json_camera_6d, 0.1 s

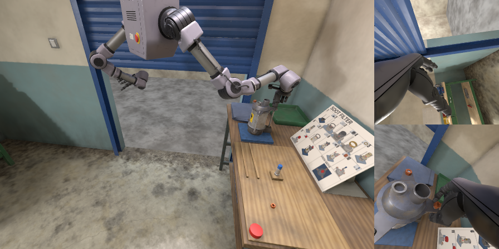R 536 -111 1045, -1 84 55, 38 -50 78, 15, tips 15 26 124, 22 69 126, 5 43 74, -11 40 66, -27 38 59. L -523 -309 1362, -84 54 5, 37 64 -68, 96, tips 15 12 123, 26 -105 124, 5 -106 125, -16 -106 122, -40 -102 103. Base. Camera 1543, 1 -84 -54
{"right": {"position": [0.536, -0.111, 1.045], "rotation": [-0.923, -0.222, 0.315, 0.385, -0.501, 0.775], "gripper": 0.015, "thumb": [0.015, 0.026, 0.124], "index": [0.022, 0.069, 0.126], "middle": [0.005, 0.043, 0.074], "ring": [-0.011, 0.040, 0.066], "little": [-0.027, 0.038, 0.059]}, "left": {"position": [-0.523, -0.309, 1.362], "rotation": [0.396, 0.554, 0.733, 0.368, 0.635, -0.679], "gripper": 0.096, "thumb": [0.015, 0.012, 0.123], "index": [0.026, -0.105, 0.124], "middle": [0.005, -0.106, 0.125], "ring": [-0.016, -0.106, 0.122], "little": [-0.040, -0.102, 0.103]}, "base": [0.000, 0.000, 0.000]}

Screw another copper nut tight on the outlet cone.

{"right": {"position": [0.563, -0.109, 1.041], "rotation": [-0.922, -0.224, 0.316, 0.387, -0.502, 0.774], "gripper": 0.014, "thumb": [0.015, 0.025, 0.124], "index": [0.023, 0.067, 0.126], "middle": [0.005, 0.043, 0.074], "ring": [-0.012, 0.040, 0.066], "little": [-0.027, 0.038, 0.060]}, "left": {"position": [-0.522, -0.309, 1.362], "rotation": [0.396, 0.554, 0.732, 0.368, 0.635, -0.679], "gripper": 0.096, "thumb": [0.015, 0.012, 0.123], "index": [0.026, -0.105, 0.124], "middle": [0.005, -0.106, 0.125], "ring": [-0.016, -0.106, 0.122], "little": [-0.040, -0.102, 0.103]}, "base": [0.000, 0.000, 0.000]}
